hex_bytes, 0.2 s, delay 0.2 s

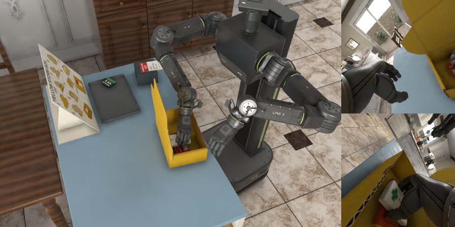R 39 1186 916, -29 95 -12, 19 -7 -98, 53, tips 11 6 104, 18 71 106, 3 71 105, -10 68 102, -23 67 91. L 164 1034 758, -9 99 -6, 78 11 61, 36, tips 12 -15 105, 18 -64 105, 3 -63 105, -10 -64 102, -23 -66 92. Base. Camera 2046, -1 74 67, 100 1 0

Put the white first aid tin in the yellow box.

80080080080080080080F7E870B81980189A80D80085A80D80682D80280180F8008008008008008008008DA800800800800800800800800800800800800800800800800800800
